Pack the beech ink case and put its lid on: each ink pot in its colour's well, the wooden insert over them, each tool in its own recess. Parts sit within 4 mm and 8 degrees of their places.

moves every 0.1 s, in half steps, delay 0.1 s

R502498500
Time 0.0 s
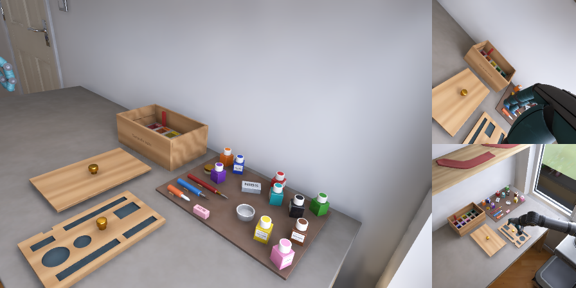C527 R401536359500600500565500576081t513490603i518589604m503590605e381501260

R502494500
R502480500e500482500
R502462498e500464500
R504446498e500450500
R504444498e500446500
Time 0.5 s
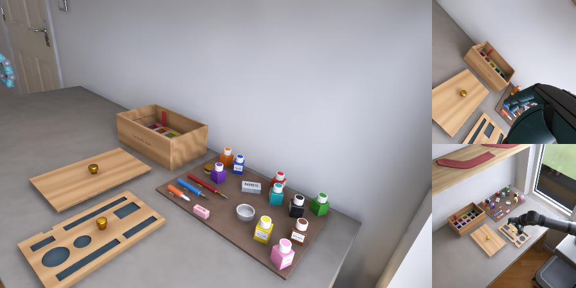C527 R401533359500600500565500576081t513490603i518589604m503590605e381499260

R502452500e498448500
R502468500
hold
hold
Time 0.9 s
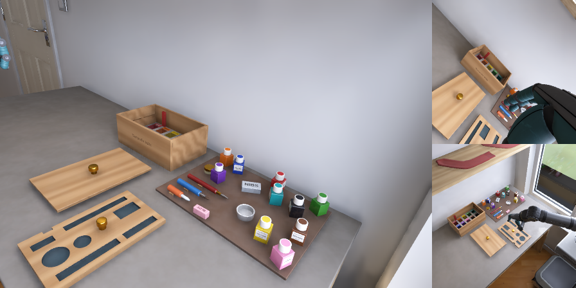C527 R401525359500600500565500576081t513490603i518589604m503590605e381491260

hold
hold
B502502500
B507509500
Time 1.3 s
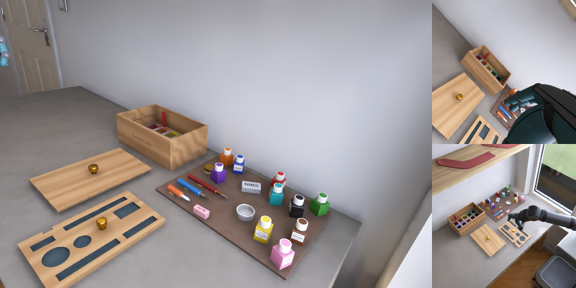C527 R401525359500600500565500576081t513490603i518589604m503590605e381490260

B516520500
B524531500
B531539500
B536544500
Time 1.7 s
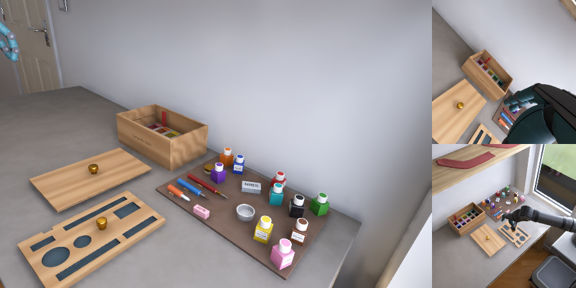C527 R398525372500600500565500576081t513490603i518589604m503590605e379490270

B538547500
B538547499
B535544499
B530538500
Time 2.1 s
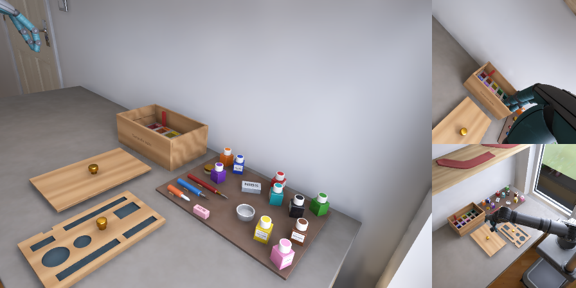C527 R394525397500600500565500576081t513490603i518589604m503590605e374490295

B524530500
B516520500
B508510500
B508506500
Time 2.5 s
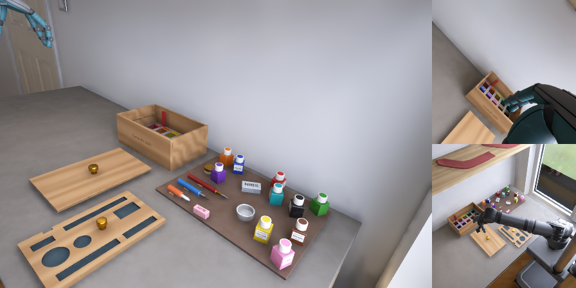C527 R391525412500600500565500576081t513490603i518589604m503590605e371490311

B517510500
B530517500
B540524500
B547528500
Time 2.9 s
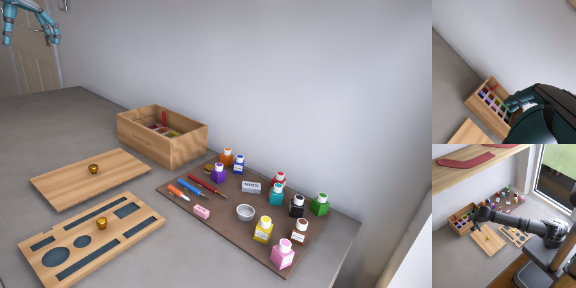C527 R393525421500600500565500576081t513490603i518589604m503590605e373490320

B550530500
B548529500
B542525500
B532519500
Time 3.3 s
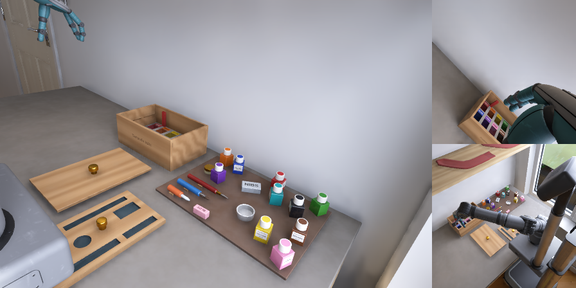C527 R397525446500600500565500576081t513490603i518589604m503590605e377490344

B520512500
hold
hold
hold
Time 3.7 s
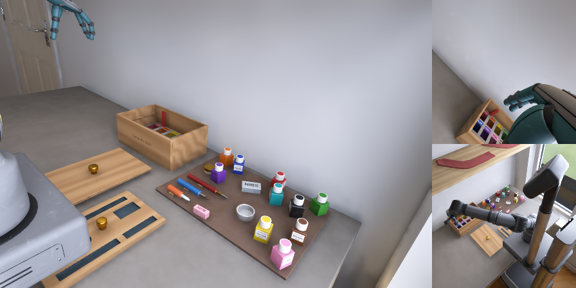C527 R399525454500600500565500576081t513490603i518589604m503590605e379490355

hold
hold
hold
hold
R527512491500504502500t500504501i500497501m500496500
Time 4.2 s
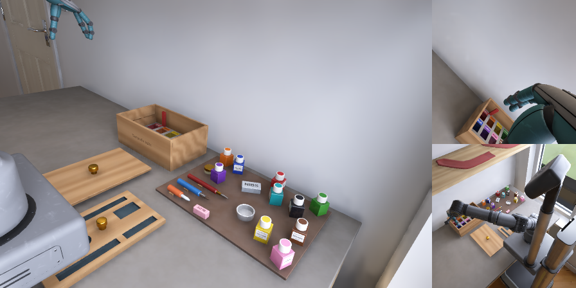C527 R399525454500600500565500576081t513490603i518589604m503590605e379490354

R554526484498506502500t500509501i500491501m500491500
R586542474498510504500t500511501i500489501m500488500
R607554466498514504500t500513500i500488500m500488500
R619560462498516504500t500511500i500490500m500488500
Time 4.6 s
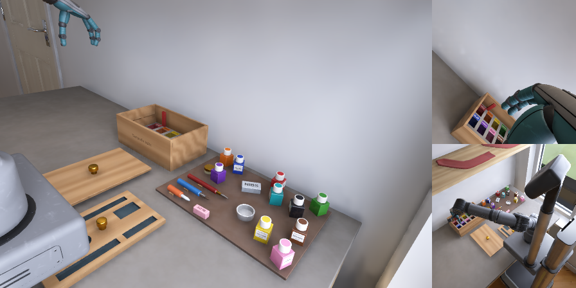C527 R407529451499600499568501573067t513499605i518579606m503580605e379489353

R625564460498518504500t500511500i500489500m500488500
R627566460498518504500t500506500i500489500m500489500
R628566458495518505500t500505500i500496500m500495500
R628566458495516505500t500504500i500496500m500496500
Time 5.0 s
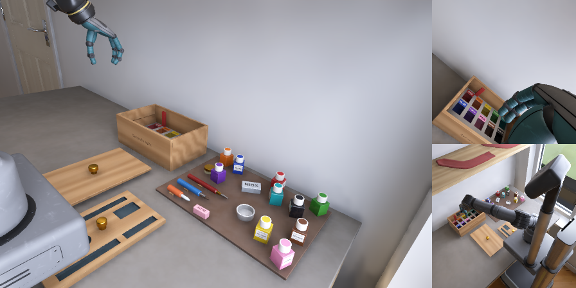C527 R426539445496600498574504567043t513510605i518566606m503566605e382487352

R628566458496516504500
R628566458498516504500t500499500i500499500m500499500
R627564460498518504500t500506499i500494499m500497499
R628564458498518504500t500502500i500499500m500499500
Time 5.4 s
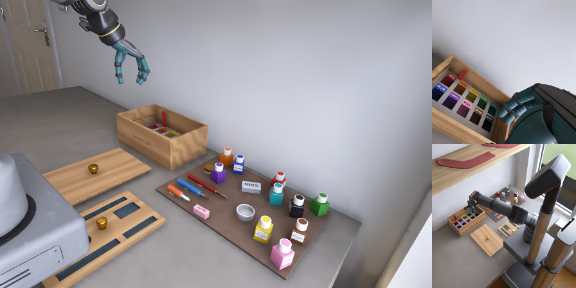C527 R445550438493600496580507560038t513513605i518564606m504563605e387485356

R628564458498518504500t500505500i500497500m500498500
R628564458498516504500t500499500i500502500m500501500
R628564458498516504500t500499500m500501500
R627566460498516504500i500502500
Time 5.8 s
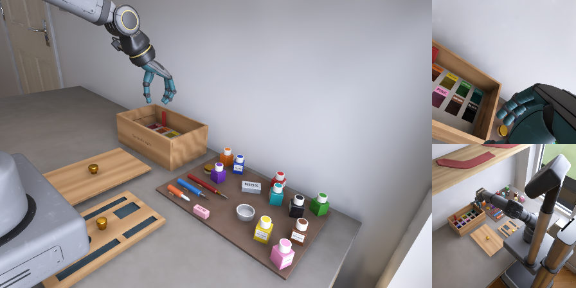C527 R465560431491599495585510552033t513516604i518562605m504562605e396485363

R628566458497518506500
R628566458497518506500
R626566458497520506500
R621566460497522506500
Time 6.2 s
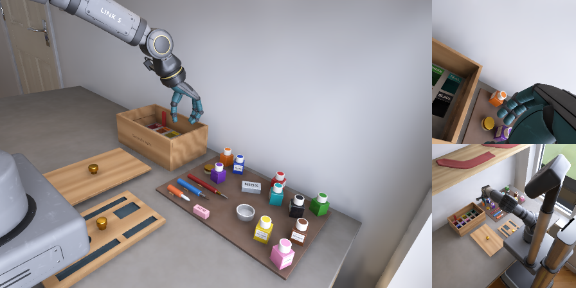C527 R484571425487599494589514543035t513515604i518563605m504563605e408489371

R615566463497522506500
R603564466498518504500
R590562470e563554533
R573562474e549556530
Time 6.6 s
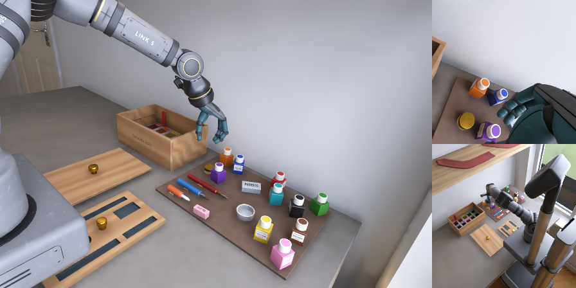C527 R502581419484598494593518533035t513515604i518563605m504563605e422496378

R557558480e537554526
R536542488
R519524492
hold
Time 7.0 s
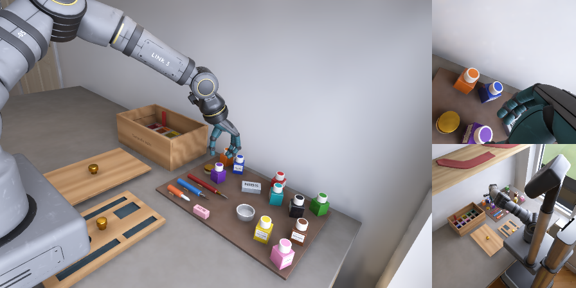C527 R510589416483598494593518532035t513515604i518563605m504563605e429504382

hold
hold
hold
R496516500500496500500e499508506
R492532501500492500500e499518510
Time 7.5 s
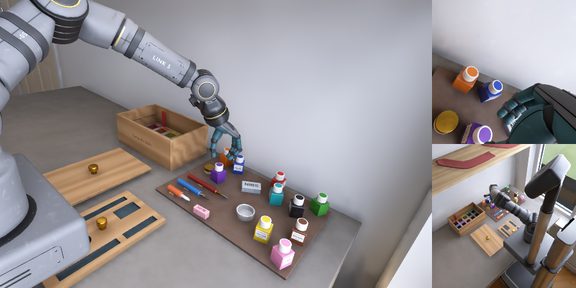C527 R511590416484598494593517532035t513515604i518563605m504563605e429505382

R492544501500492500500e498526514
R496544500e498534516
R500534498e499526512
R500518498500498500500e499518508
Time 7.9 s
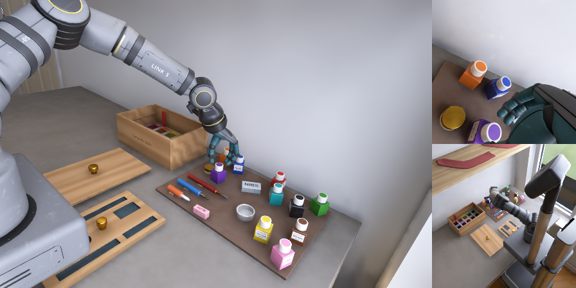C527 R510596416484598494592517535035t513515604i518563605m504563605e429508384

hold
R500502500
hold
hold
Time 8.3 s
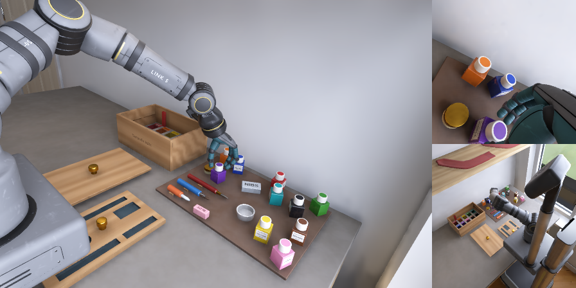C527 R510598416484598493592517536035t513515604i518563605m504563605e429511385

Rt500503500i500497500m500498500
Rt500505500i500495500m500495500
Rt500505500i500495500
Rt500505500i500495500m500495500
Rt500504500i500495500m500495500
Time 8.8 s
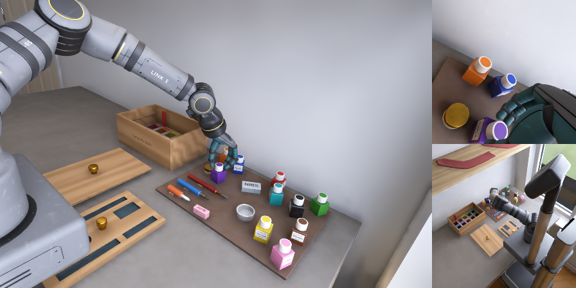C527 R510598416484598493592517536027t513519604i518559605m504559605e429511385

Rt500504500i500495500m500495500
Rt500504500i500494500m500495500
Rt500501500i500499500m500499500
Rt500506498i500497498m500499499
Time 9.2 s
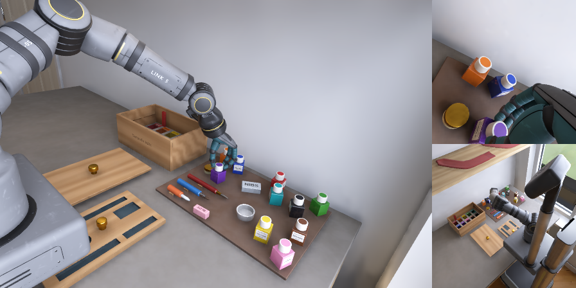C527 R510598416484598493592517536020t513522605i518554606m503554606e429511385

Rt501511497i500494498m500498499
R500494498t501514496i500492497m500496498
R502470498t501510497i499493498
R500438500t500508498i499494498
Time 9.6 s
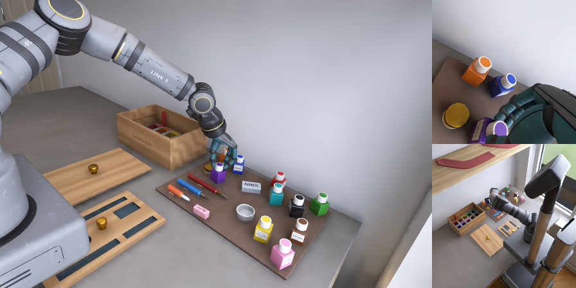C527 R510598416484598493592517536017t513524604i518553605m503555605e429511385

R496406504
R487384511
R466386528t500510498
R442398548500498500500t501511497i500492498m500496499
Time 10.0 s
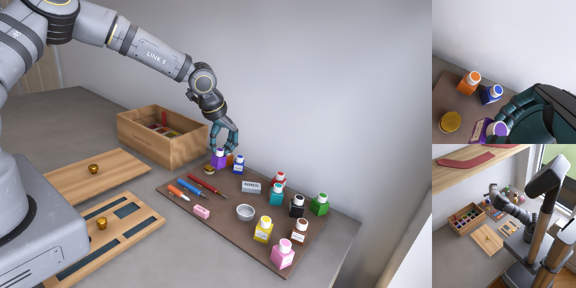C527 R509584417484599494592517536018t513523604i518553605m503554605e425506383

R417420569500496502500t501513497m500495499
R402440583500492502500
R391458592500492502500i499491497
R386472595500492500500
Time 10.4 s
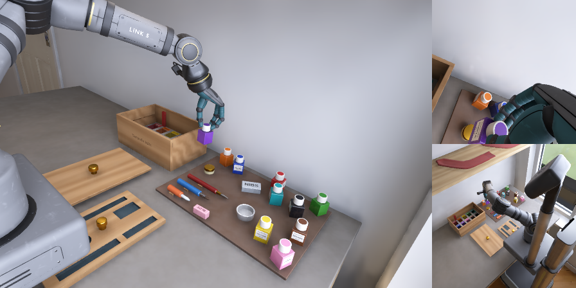C527 R496571428484598493591518538017t513524604i518553605m503554606e415502382

R384480597500492500500
R382484597500492500500
R382484597500492500500
R382486597500492500500
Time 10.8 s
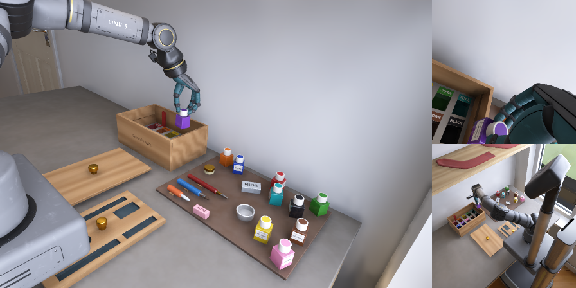C527 R478568444484598493589517542017t513524604i518553605m503554606e406505382

R384488597500490500500
R388490594500490502500
R402496581500490502500
R417502569
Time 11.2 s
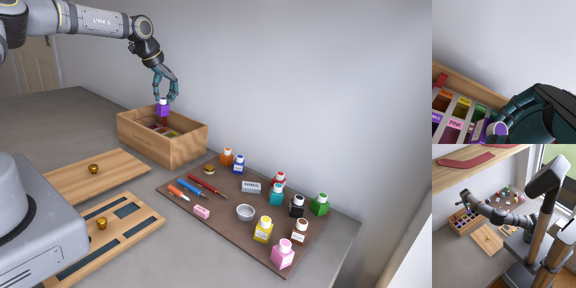C527 R460566459485598491587517546017t513524604i518553605m503554606e401510384

R438516551t501513496m501494497
R455528537
R473526521
hold
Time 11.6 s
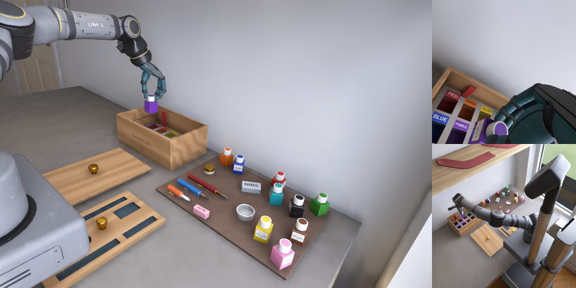C527 R450569468485598491586518548017t513524604i518553605m503554605e402516386

R496506504502500500500
R500500500
hold
hold
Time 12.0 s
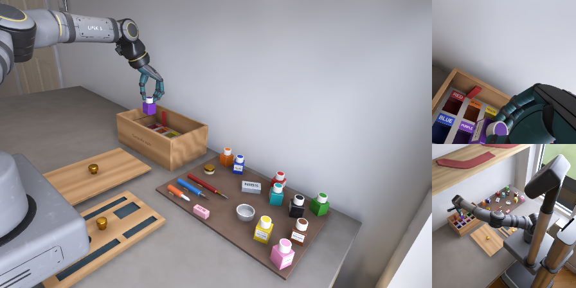C527 R449571469485598492586518548017t513524604i518553605m503554605e401517387

hold
hold
R502496498
R504496498
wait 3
R502516498504498500500
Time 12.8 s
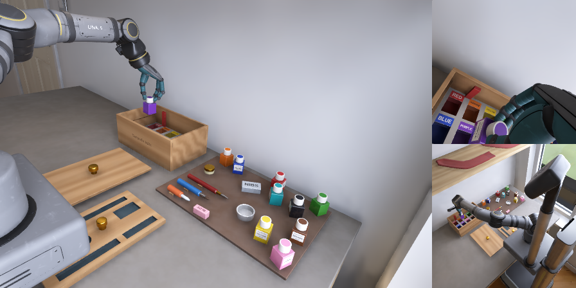C527 R449570469485598492586517548017t513524604i518553605m503554605e402517386

R500534498506496501500
R500560498506496501500
R500574500
R502580498
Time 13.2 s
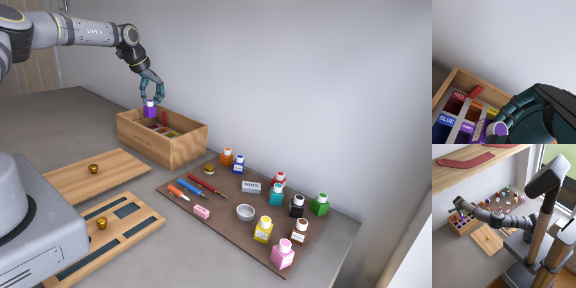C527 R449575469485599494585517550017t513524604i518553605m503554605e400518386

R502574498
R502558498
R502540498e502512502
R502522498e504502502
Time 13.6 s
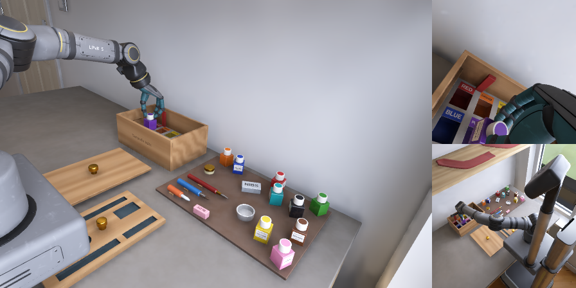C527 R449586469484599494585516550017t513524604i518553605m503554605e399522387

hold
hold
hold
hold
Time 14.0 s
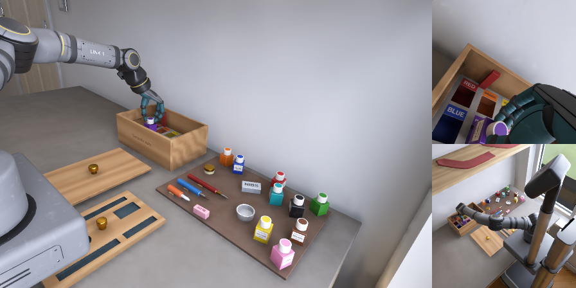C527 R449589469485599494585516550017t513524604i518553605m503554605e400523388

R500502500500498500500
R500508500
R502514500
R502520500
R502526500
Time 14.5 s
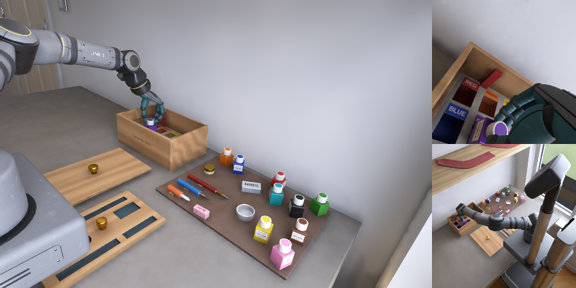C527 R449591469485599494584516551017t513524604i518553605m503554605e400523388

R502530500
R502536498i500494498m500496499
R502538498500500500500
R502536498i500495499m500498500
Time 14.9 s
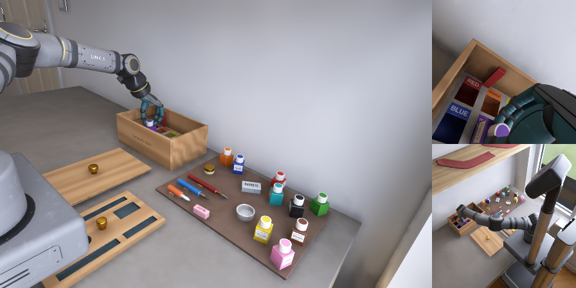C527 R449593469485599495584515551016t514521605i517548603m503551603e400525388

hold
hold
hold
hold
R500514498
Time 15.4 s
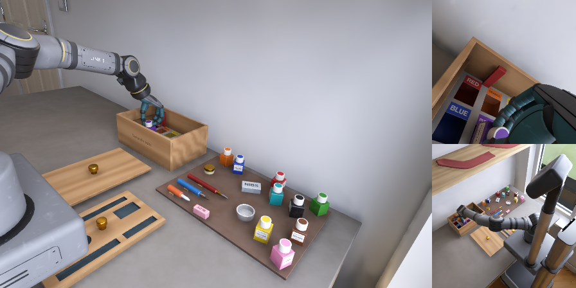C527 R449594469486599496585514551015t514517605i517543601m504547601e400526388

R500498498
R500482498
R500470498
R502472498t500515496i499496499m500498500
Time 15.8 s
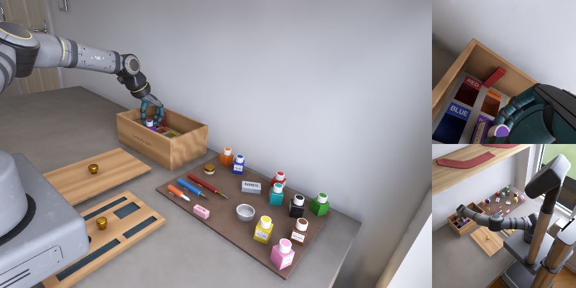C527 R449593469485599495585515551016t513521605i518548604m503552604e400525388

R502478498
Rt501512497m501494497
hold
hold
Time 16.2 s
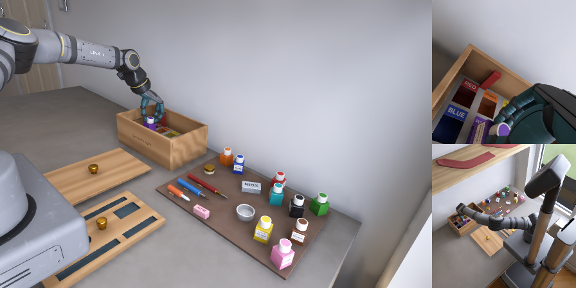C527 R449590469485599494584516551016t513523604i517549604m503553605e400523388

hold
R498500502506510501500
R496502504510518501500i500493497m500494498
R496504504510518501500
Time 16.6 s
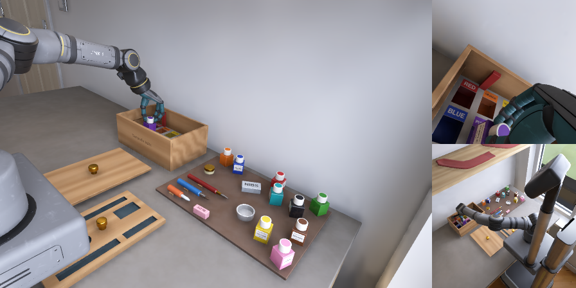C527 R449590469485599496586515549016t513523604i517549604m504553604e400523388

R498506502e498500500
R500512500e504500502
R500518498t502512497m500494497e506500503
R502524498e505508505
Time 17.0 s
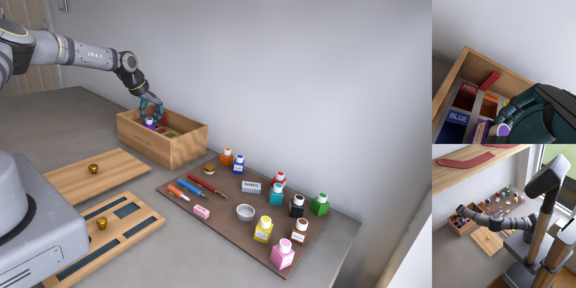C527 R448591470484599500589514544015t513522604i517548604m504553604e399524387

R502530498e504514504
R502530498e505512505
R500532498i500495498m501494497e503518506
R500534498e502516504
